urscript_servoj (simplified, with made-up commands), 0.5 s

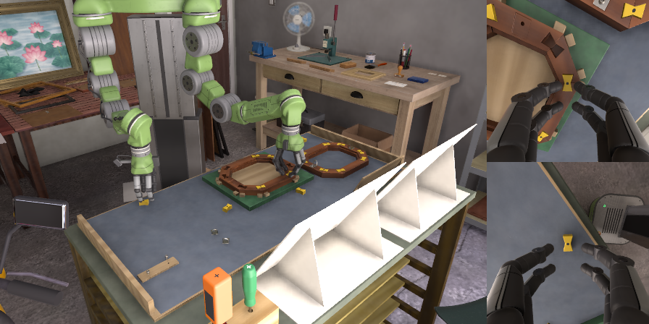R joints -31 -5 57 57 127 139 -28, 458 31 933, 0 0 -100, -99 -10 0, 41, tips 19 -29 147, 18 29 147, -18 29 146, -18 -29 146. L joints 51 -16 66 62 121 147 -45, 333 510 951, 0 0 -100, 42 91 0, 17, tips 19 16 147, 18 -17 147, -18 -15 146, -18 15 146. Torso joints 777. Base. Camera 1575 401 1633, -89 -4 -46, -3 100 -2
right: servoj([-0.5413, -0.0945, 0.9998, 0.9945, 2.2105, 2.4339, -0.4946])
right: rq_move(171)
right: set_thumb([0.019, -0.029, 0.147])
right: set_index([0.018, 0.029, 0.147])
right: set_middle([-0.018, 0.029, 0.146])
right: set_ring([-0.018, -0.029, 0.146])
left: servoj([0.8895, -0.2867, 1.1593, 1.0852, 2.1036, 2.5657, -0.7924])
left: rq_move(220)
left: set_thumb([0.019, 0.016, 0.147])
left: set_index([0.018, -0.017, 0.147])
left: set_middle([-0.018, -0.015, 0.146])
left: set_ring([-0.018, 0.015, 0.146])
set_torso([0.777])
set_base([0.000, 0.000, 0.0000])

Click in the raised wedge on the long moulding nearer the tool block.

right: set_index([0.018, 0.029, 0.146])
left: servoj([0.9331, -0.3135, 1.1674, 1.1083, 2.1182, 2.5533, -0.8243])
left: rq_move(255)
left: set_thumb([0.019, 0.005, 0.147])
left: set_index([0.018, -0.007, 0.147])
left: set_middle([-0.018, -0.006, 0.147])
left: set_ring([-0.018, 0.006, 0.147])
set_base([0.000, 0.000, -0.0005])
